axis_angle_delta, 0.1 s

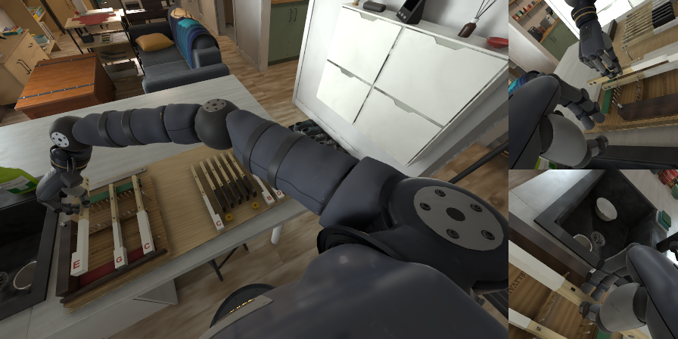R 561 217 1045, 0 3 -100, 7 100 3, 6, tips 15 37 124, 24 59 125, 6 58 126, -10 43 56, -22 42 51. L 519 442 1131, 11 -27 -96, -35 89 -29, 14, tips 15 -32 124, 23 -61 125, 6 -61 125, -10 -40 66, -21 -39 59. Base. Camera 112 -40 1500, 51 -34 -79, -55 -83 0

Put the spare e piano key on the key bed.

right position: 0.1 0.1 -2.5; rotation: 0.56 -0.79 -0.26 0.3; gripper: 0.0; thumb: 0.2 1.5 -0.5; index: -0.1 -0.6 -0.2; middle: -0.1 -0.8 -0.3; ring: 0.0 0.0 0.0; little: 0.0 0.0 0.0
left position: 0.1 -0.1 0.1; gripper: 1.4; thumb: 0.0 -0.1 0.0; index: 0.0 0.0 0.0; middle: 0.0 0.0 0.0; ring: 0.0 0.0 0.0; little: 0.1 0.0 0.0
base: 0.0 0.0 0.0
